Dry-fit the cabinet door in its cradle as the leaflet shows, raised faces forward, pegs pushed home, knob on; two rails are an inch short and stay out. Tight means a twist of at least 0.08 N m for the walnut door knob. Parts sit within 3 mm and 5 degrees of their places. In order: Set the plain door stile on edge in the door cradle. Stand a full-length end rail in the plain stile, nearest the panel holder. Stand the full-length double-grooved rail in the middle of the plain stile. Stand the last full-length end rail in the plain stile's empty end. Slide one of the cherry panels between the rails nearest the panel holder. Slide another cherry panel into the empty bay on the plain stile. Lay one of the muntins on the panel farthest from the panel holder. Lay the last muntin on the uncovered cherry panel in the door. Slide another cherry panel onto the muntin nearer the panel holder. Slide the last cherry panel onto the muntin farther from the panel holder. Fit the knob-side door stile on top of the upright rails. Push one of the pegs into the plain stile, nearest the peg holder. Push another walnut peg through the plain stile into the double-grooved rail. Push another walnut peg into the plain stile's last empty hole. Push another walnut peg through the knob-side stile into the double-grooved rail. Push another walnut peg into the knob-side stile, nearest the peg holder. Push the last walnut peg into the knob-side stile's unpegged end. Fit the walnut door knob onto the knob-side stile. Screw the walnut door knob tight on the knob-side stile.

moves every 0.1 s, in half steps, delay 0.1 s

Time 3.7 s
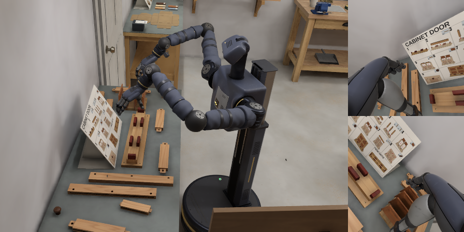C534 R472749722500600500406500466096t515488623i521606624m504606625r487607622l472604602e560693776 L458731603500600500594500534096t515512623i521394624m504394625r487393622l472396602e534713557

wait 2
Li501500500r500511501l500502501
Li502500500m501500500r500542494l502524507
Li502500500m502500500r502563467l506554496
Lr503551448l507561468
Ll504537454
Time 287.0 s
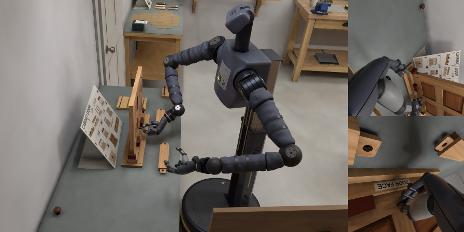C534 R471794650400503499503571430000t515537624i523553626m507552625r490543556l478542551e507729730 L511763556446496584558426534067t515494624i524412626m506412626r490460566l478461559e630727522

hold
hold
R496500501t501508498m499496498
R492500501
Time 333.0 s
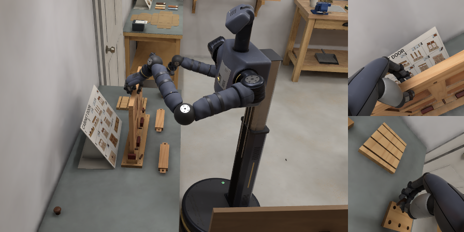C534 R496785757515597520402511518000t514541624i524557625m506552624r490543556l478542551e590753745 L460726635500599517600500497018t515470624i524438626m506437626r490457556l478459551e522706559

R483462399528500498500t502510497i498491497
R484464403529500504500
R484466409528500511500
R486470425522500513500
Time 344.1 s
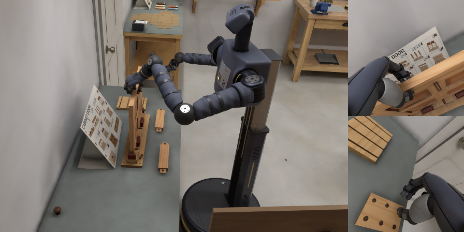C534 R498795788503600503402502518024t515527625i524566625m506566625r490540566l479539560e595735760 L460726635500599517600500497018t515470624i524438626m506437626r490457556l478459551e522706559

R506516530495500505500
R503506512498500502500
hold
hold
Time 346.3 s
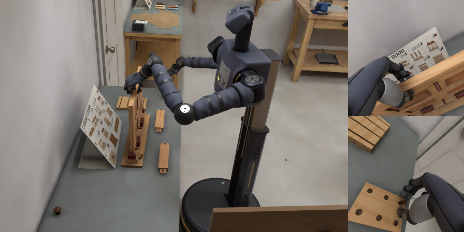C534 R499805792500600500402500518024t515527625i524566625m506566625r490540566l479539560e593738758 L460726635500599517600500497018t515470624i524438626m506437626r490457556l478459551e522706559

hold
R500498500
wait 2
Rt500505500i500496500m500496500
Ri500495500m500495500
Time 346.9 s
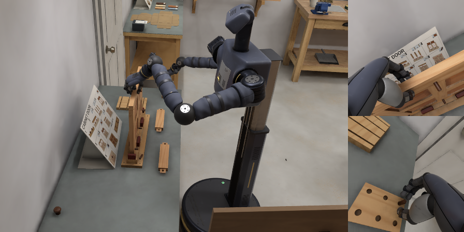C534 R498805792500600500402500518023t515528625i524566625m506566625r490540566l479539560e593738759 L460726635500599517600500497018t515470624i524438626m506437626r490457556l478459551e522706559

Rt500505500i500495500m500495500
Rt500505500i500495500m500495500
Rt500505500i500495500m500495500
Rt500505500i500494500m500495500
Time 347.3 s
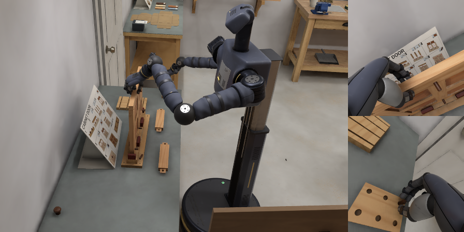C534 R499805792500600500402500518009t515535625i524559626m506559626r490540566l479539560e593738759 L460726635500599517600500497018t515470624i524438626m506437626r490457556l478459551e522706559

Rt500506500i500494500m500495500
Rt500505500i500494500m500495500
Rt500502499i500497499m500499499
Rt500506497i499498498m500498498r500500499
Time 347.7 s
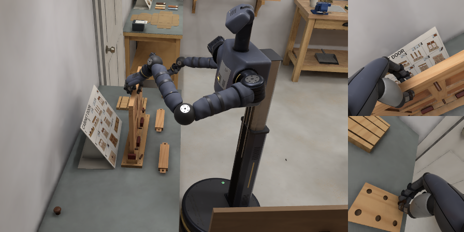C534 R498805792500600500402500518002t515538625i524554626m506555626r490540566l479539560e593738759 L460726635500599517600500497018t515470624i524438626m506437626r490457556l478459551e522706559

Rt501511496i499497498m500496497r500500497l500500498
Rt501513495i498495498m500494497l501500497
Rt501511496r500500497
Rr500500497l501501497
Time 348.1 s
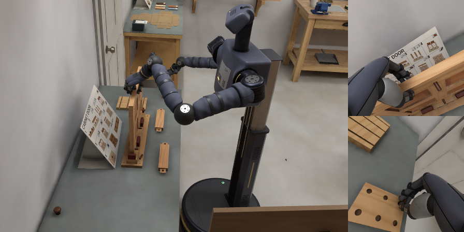C534 R499805792501600500402501518000t516540624i524554625m506556625r490540563l479539557e593738759 L460726635500599517600500497018t515470624i524438626m506437626r490457556l478459551e522706559

Rr500500497
Rr500500497l500500498
Rr500500497l500500498
R500498500
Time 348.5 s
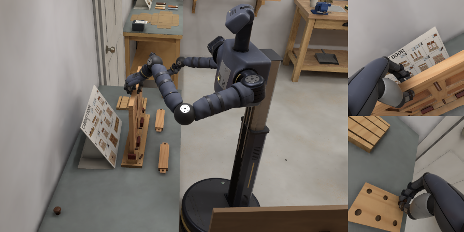C534 R498805792500600500402500518000t516540624i523554625m506556625r490540560l479540554e593738759 L460726635500599517600500497018t515470624i524438626m506437626r490457556l478459551e522706559

R500484500r500501497l500501498
R500468498
R501458494500498502500
R500454486501498506500r499501499l500501499
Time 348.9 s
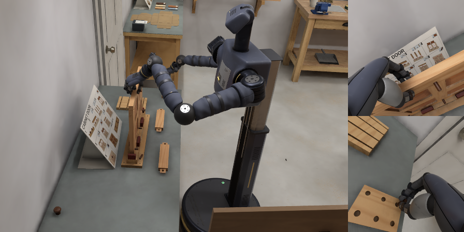C534 R498799791500600500402500518000t516540624i523554625m506556625r490541557l479541552e595736759 L460726635500599517600500497018t515470624i524438626m506437626r490457556l478459551e522706559

R495456464502498516500
R493456442504498528500
R493450426505498536500t500510497r500502499l500500499
R491444414503498540500
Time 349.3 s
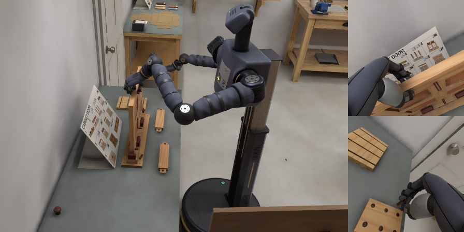C534 R496788780481598502403481516000t516540624i523554625m506555625r490542556l478542551e605740752 L460726635500599517600500497018t515470624i524438626m506437626r490457556l478459551e522706559

R491444410503496542500
R489444411503496542500
R489444411503496542500
R488446409506496544500
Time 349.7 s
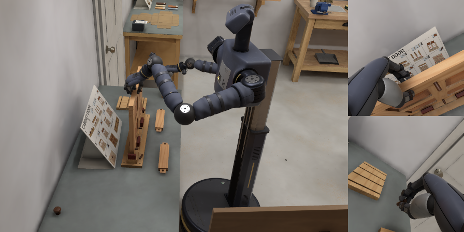C534 R493775761452587504414451513000t515540624i523554625m506555625r490543556l478542551e614746736 L460726635500599517600500497018t515470624i524438626m506437626r490457556l478459551e522706559

R488446409506496544500
R486446409503496542500
R487446411503496542500
R487448411503496542500
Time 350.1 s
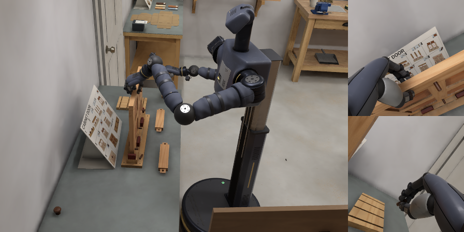C534 R490762741426567506433426508000t515540624i523554625m506555625r490543556l478542551e620748725 L460726635500599517600500497018t515470624i524438626m506437626r490457556l478459551e522706559

R487448411503496542500
R487448411503496542500
R487448411505496542500
R485448413505496542500
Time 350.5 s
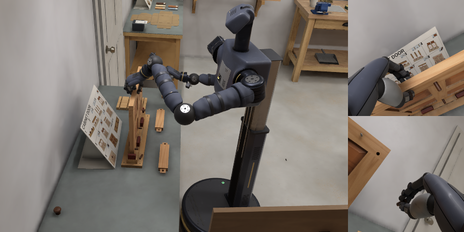C534 R487750721409540506460409505000t515540624i523554625m506555625r490543556l478542551e619749723 L460726635500599517600500497018t515470624i524438626m506437626r490457556l478459551e522706559

R485448413504494544500
R485450413503494542500e450528516
R484454421505496538500e444528517
R484462436504496530500e446528507
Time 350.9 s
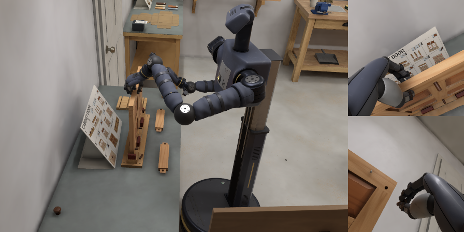C534 R483738702401510504490401501000t515540624i523554625m506555625r490543556l478542551e610756724 L460726635500599517600500497018t515470624i524438626m506437626r490457556l478459551e522706559

R477474459503496520500e451526498
R473486479502498512500e459522495
R481494492e476512499
hold
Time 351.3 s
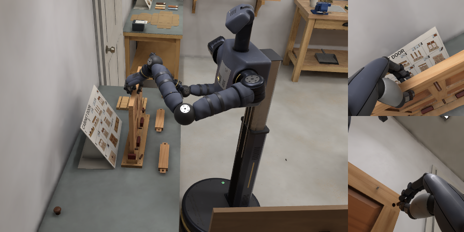C534 R479733696400500503500400500000t515540624i523554625m506555625r490543556l478542551e601760723 L460726635500599517600500497018t515470624i524438626m506437626r490457556l478459551e522706559

hold
hold
hold
R496500499500500502500
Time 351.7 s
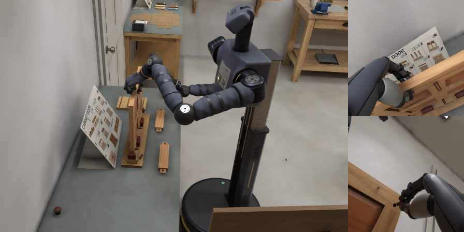C534 R479733696400500502500400500000t515540624i523554625m506555625r490543556l478542551e601760723 L460726635500599517600500497018t515470624i524438626m506437626r490457556l478459551e522706559

R490500499501500504500
R488500500501500504500
R488500500501502504500
R488500500501502504500
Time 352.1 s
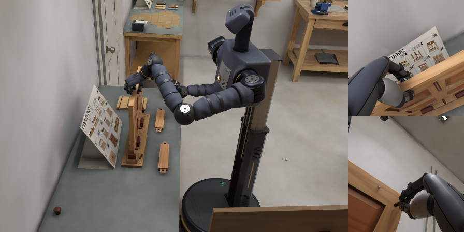C534 R476733696400497503503400500000t515540624i523554625m506555625r490543556l478542551e598762723 L460726635500599517600500497018t515470624i524438626m506437626r490457556l478459551e522706559

R490500499
R492500499
R492500499
R490500499
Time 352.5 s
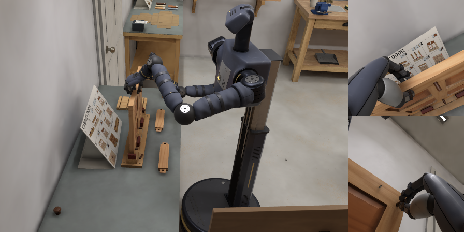C534 R474733696400496503504400500000t515540624i523554625m506555625r490543556l478542551e595763723 L460726635500599517600500497018t515470624i524438626m506437626r490457556l478459551e522706559

R492500501
R496500501
hold
hold
R500500500
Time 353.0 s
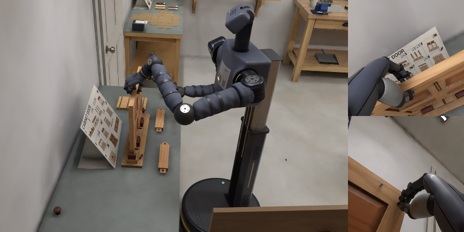C534 R473733696400496503504400500000t515540624i523554625m506555625r490543556l478542551e594763722 L460726635500599517600500497018t515470624i524438626m506437626r490457556l478459551e522706559

R496500501
R492498501
R490498499
R490500499500500502500
R492500501
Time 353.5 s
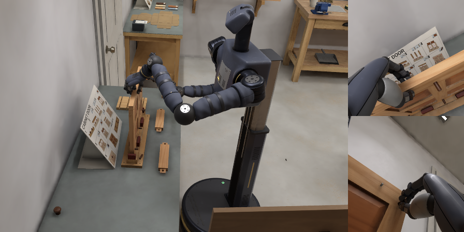C534 R471733696400496503504400500000t515540624i523554625m506555625r490543556l478542551e592764722 L460726635500599517600500497018t515470624i524438626m506437626r490457556l478459551e522706559

R492500501
R492500501
R492498499
R494498499
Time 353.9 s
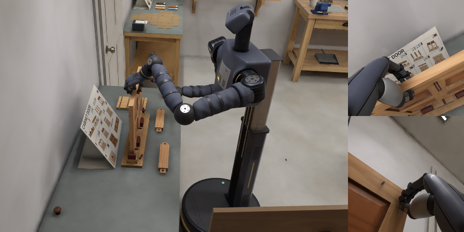C534 R469733696400495503505400500000t515540624i523554625m506555625r490543556l478542551e590764722 L460726635500599517600500497018t515470624i524438626m506437626r490457556l478459551e522706559

hold
R500500500
hold
Rt500507498i500497499m499495498 Lt500492498i499507498m501503499
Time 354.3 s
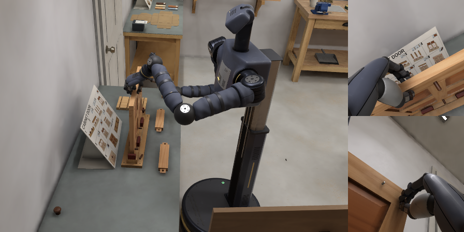C534 R468733696400495503505400500000t515539624i523554625m506555625r490543556l478542551e590764722 L460726635500599517600500498018t516470624i524438626m506437626r490457556l478459551e522706559

Rt500502499i500499499m500498499 Lt500497499i500502499m500501499
Rt500499500i500501500m500501500 Lt500501500i500499500m500499500
Rt500498500i500502500m501503500 Lt500502500i500498500m499498500
Rt500497500i500503500m500504500 Lt500503500i500497500m500496500
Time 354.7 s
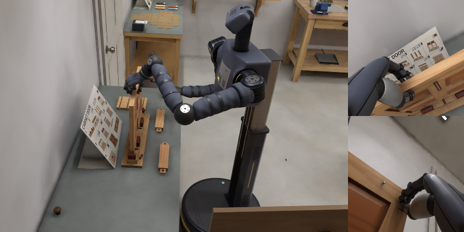C534 R468733696400495503505400500004t515538624i524555625m506557625r490543556l478542551e590764722 L460726635500599517600500497021t516472624i524436626m506436626r490457556l478459551e522706559

Rt500496500i500504500m500504500 Lt500504500i500496500m500495500
Rt500491500i500510500m500509500r500498504l500499504 Lt500510500i500489500m500489500r500502504l500501502
Ri500508500m500506500r500499503l500499503 Lt500508500r500501504l500502505
Rt500495500r500498507l501498506 Lm500494500r500502507l500501504
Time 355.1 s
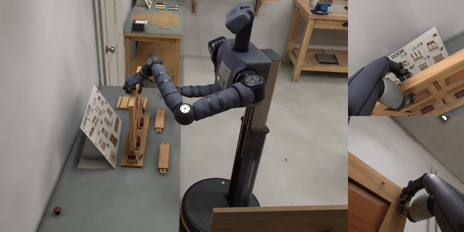C534 R468733696400495503505400500019t515530624i524564625m506565625r490542558l478541553e590764722 L460726635500599517600500497039t516480625i524427626m506426626r490459559l478460553e522706559

Rr500499504l500500503
Rr500500504l500501503 Li499500500r500500503l500500502
Rr500500502l500500502 Lr500500502
Rr500500502 Lr500500502
Ll501500502
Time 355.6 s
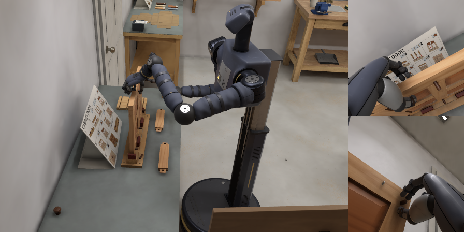C534 R468733696400495503505400500022t515529624i524565625m506565625r490541564l478540558e590764722 L460726635500599517600500497042t515482624i523425626m506424626r490459564l478460557e522706559

R504500499r500500502l501500501 Lr500500502
R525500503r500499501l501500501
R547502508r500499501 L500496500l500501501
R562500526l500499501 L501476496
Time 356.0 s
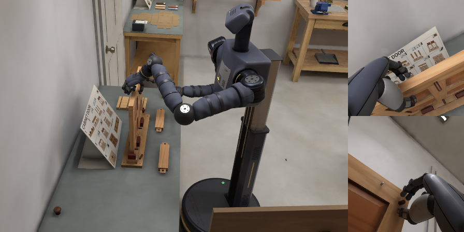C534 R474734697400495503505400500022t515529624i524565625m506565625r490540566l479540559e595762723 L460726635500599517600500497042t515482624i523425626m506424626r490459566l479461559e522706559

R568498542 L503456494
R565498548 L509454495500498500500
R558500547e552452544 L520464497500496500500
R545502539e539458535 L532476498
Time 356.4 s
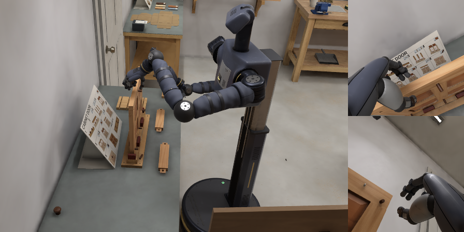C534 R488734707400496503504400500022t515529624i524565625m506565625r490540566l478539560e609752732 L463717634500598517600501499042t515482624i523425626m506424626r490459566l478461559e521702558

R532500526e527472519 L540486497502502500500
R516498512e513486506 L540498497
Re502498500 L534508496498502500500
L520508497
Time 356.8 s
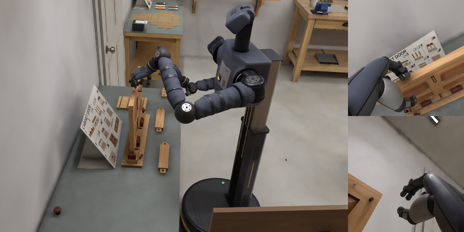C534 R492733711400495503505400500022t515529624i524565625m506565625r490540566l478539560e613748735 L471716634499598518600501498042t515482624i523425626m506424626r490459566l478461559e522702555

hold
hold
hold
L500500500
Lt500503501i500495501m500505498
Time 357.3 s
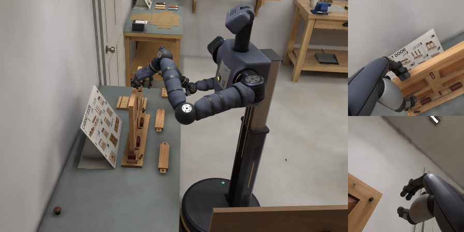C534 R492733711400495503505400500022t515529624i524565625m506565625r490540566l478539560e613749735 L472716634500599517600501498042t515482624i523425626m506424626r490459566l478461559e522703555

Lt499512501i497485501m499518487
Lt499522500i495476499m500530468
Lt500525498i495476497m500525458
Lt500519497i494484497m501513465
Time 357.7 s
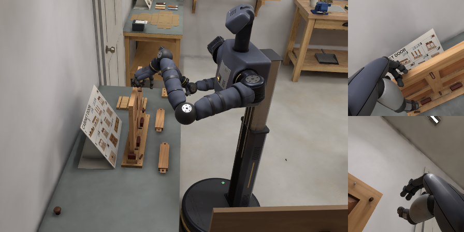C534 R492733711400495503505400500022t515529624i524565625m506565625r490540566l478539560e613749735 L472716634500599517600501498060t515502625i519401626m505454594r490459566l478461559e522703555

Lm501503485
Lt500504499m501501494
Lm500500496
hold
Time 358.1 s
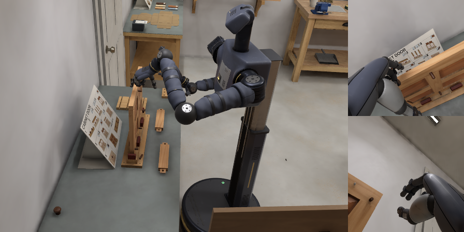C534 R492733711400495503505400500022t515529624i524565625m506565625r490540566l478539560e613749735 L472716634500599517600501498072t515512623i515394624m506457576r490459566l478461559e522703555

L502500500500502500500t500490501i500504501
L512500497497512508500t500483502i500512502
L521500493492522517500t500485501i500514502
L533500490487532524500t500488500i500514500
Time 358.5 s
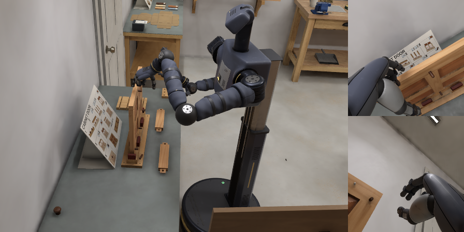C534 R492734711400495503505400500022t515529624i524565625m506565625r490540566l478539560e613749735 L474716633495599514599507489052t515498625i515405626m506457574r490459566l478461559e524703552

L539502489486540530500t500489500i500511500
L545514488486542534500t500489500i500511500
L547530488486542534500t500495500i500505500
L549548490484540536500t500497500i500504500e551532441
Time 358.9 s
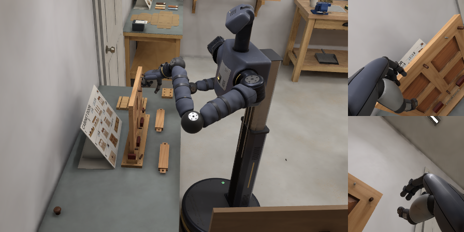C534 R492733711400495503505400500022t515529624i524565625m506565625r490540566l478539560e613749735 L482719630474596508586527457034t515486625i515418626m506457574r490459566l478461559e531707541

L547560490484536536500t500501500
L539562491486530530500t500496500i500506500m500500499r500500499l500499499
L527560491487524522500t500501500i500501500m501500500l501500500
L515554492488518518500t500495499i500506499m500500499
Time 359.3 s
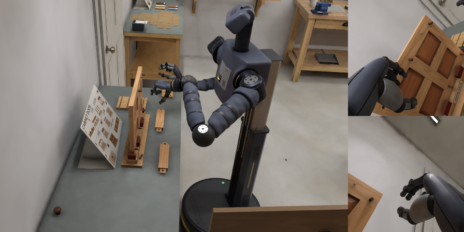C534 R492733711400495503505400500022t515529624i524565625m506565625r490540566l478539560e613748735 L490732628453588505566539435030t515484625i515422626m506457574r490459566l479461559e543715532

L507550491490514515500t500499500i500499500m500500501r500500501l500500501
L500560484484520514500t500499500i500499500
L493576473476526517500t500501500i500498500e538500469
L481586464472532518500t500501500
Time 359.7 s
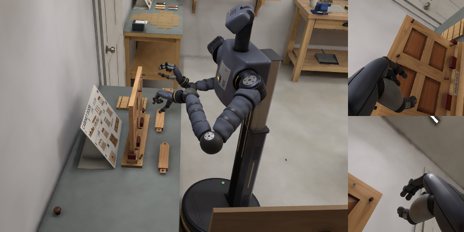C534 R492733711400495503505400500022t515529624i524565625m506565625r490540566l478539560e613748735 L490746625443582502550536421029t515483624i515422625m506457574r490459567l478461560e551719526

L473592459470536514500
L466594458471540512500
L465592460475540507500
L467592462479540507500
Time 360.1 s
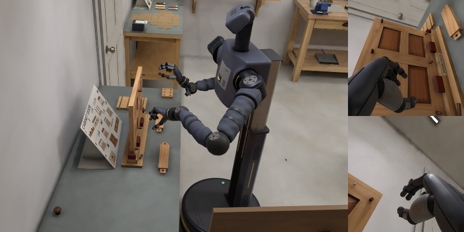C534 R492733711400495503505400500022t515529624i524565625m506565625r490540566l478539560e613748735 L483766615436577502521520404030t515484624i515422625m506457575r490459567l478461560e553713522

L471594463481538506500
L478598467486536504500
L482598470490536503500
L485590474492532503500
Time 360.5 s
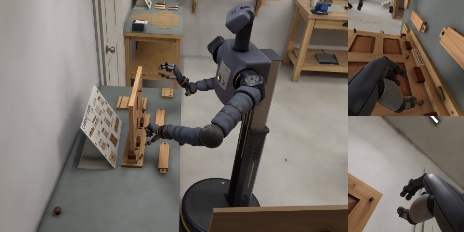C534 R492733711400495503505400500022t515529624i524565625m506565625r490540566l478539560e613748735 L478788608435575512492509401030t515484624i515422625m506457575r490459567l478461560e545707527

L487580479494528503500
L492562487496522502500
L497544490498514500500
L499522494498506500500
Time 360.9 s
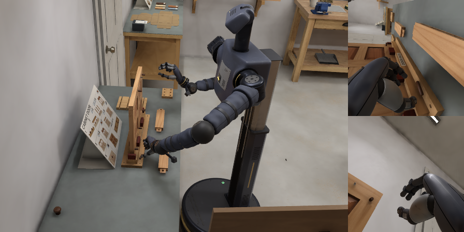C534 R492733711400495503505400500022t515529624i524565625m506565625r490540566l478539560e613748735 L476802605436574520476506403030t515484624i515422625m506457575r490459567l478461560e539710533

L500506500
L500500502
hold
hold
L494508503498502500500t500495500i500504500m500500499r500500499l501500499
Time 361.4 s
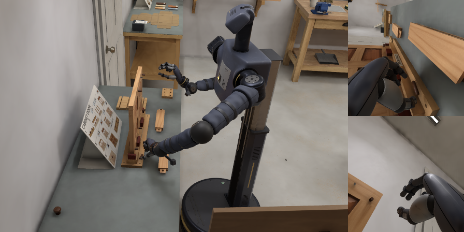C534 R492733711400495503505400500022t515529624i524565625m506565625r490540566l478539560e613748735 L476803605436574520475505403030t515484624i515422625m506457575r490459567l478461560e538710534

L489516505496504501500t500499500i500502500m500500499l501500500
L487520508496506501500t500496500i500504500l500500499
L487518508496506501500t500501500i500499500m500500501l500500501
L491512505m500500501
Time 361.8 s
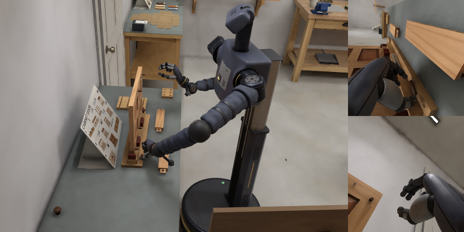C534 R492733711400495503505400500022t515529624i524565625m506565625r490540566l478539560e613748735 L473806606437575521472503404025t515481624i515425625m506457574r490459566l479461559e535712539

L494508503
L496506499
L496504501l500500499
Lt500501500
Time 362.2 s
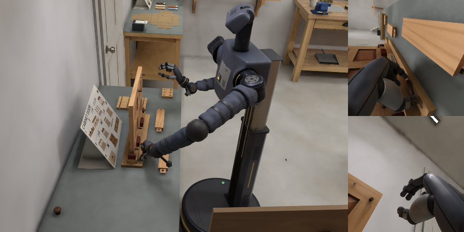C534 R492733711400495503505400500022t515529624i524565625m506565625r490540566l478539560e613748735 L472808606437575521471502404026t515482624i515424625m506457574r490459566l479461560e534713540

R498502500
Lt500502500
hold
Lt500497500i500503500
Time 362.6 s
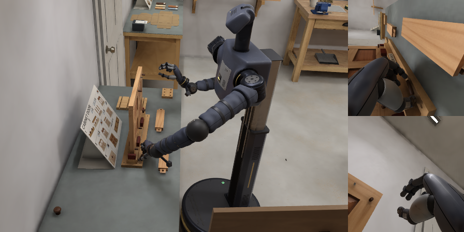C534 R492734711400495503505400500022t515529624i524565625m506565625r490540566l478539560e613748735 L472808607437575520471502404027t515482624i515424625m506457574r490460566l479461559e534713540

Lt500496500i500504500
Li500504500
Lt501496500i500504500
Li500504500
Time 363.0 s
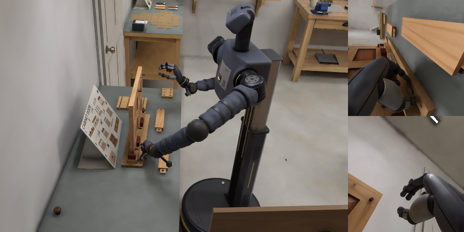C534 R492733710400495503505400500022t515529624i524565625m506565625r490540566l478539560e613748735 L472808606437575520471501404023t515481624i515428625m506457574r490460566l479461559e534713540

Lt500496500
Li499504500
Lt500497500i500502500
Lt501493499i501506499m500500497r500500498l500500498
Lt501491498i501507498r500500497l501500497
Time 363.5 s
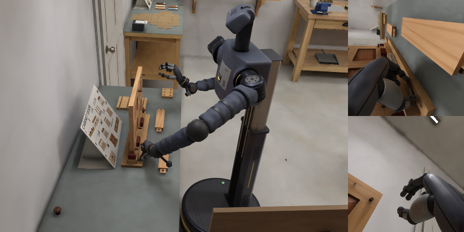C534 R492733711400495503505400500022t515529624i524565625m506565625r490540566l478539560e613748735 L472808606437575520471501404022t515480624i515430625m506457574r490460566l479461559e534713540

Lt501490498i501508498m500500497
Lt501490499m500500497r500500497l501499497
Lm500500497r500500497
Lm500500497l500500498
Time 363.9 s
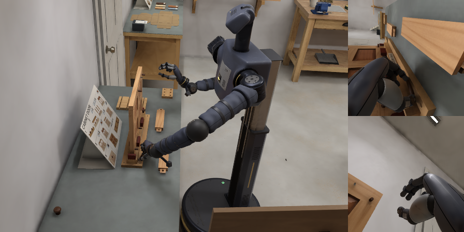C534 R492733711400495503505400500022t515529624i524565625m506565625r490540566l478539560e613748735 L472808606437575520471501404021t515480624i516431625m506457570r490460561l479460555e534713540

Lm500500497r500500497l500500498
hold
L500498502m500500497r500499497l500499498
L502494502
L506492499m500500497l500499498
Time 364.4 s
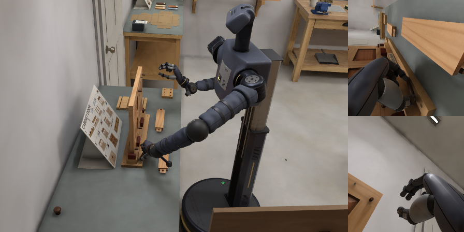C534 R492734711400495503505400500022t515529624i524565625m506565625r490540566l478539560e613748735 L472808607437575520471502404020t515479624i515431625m506457566r491459558l479460553e534712539

L508490497m500499498r499499499
L507488495
L508490497
L504494499m500499499r500499499l500499500
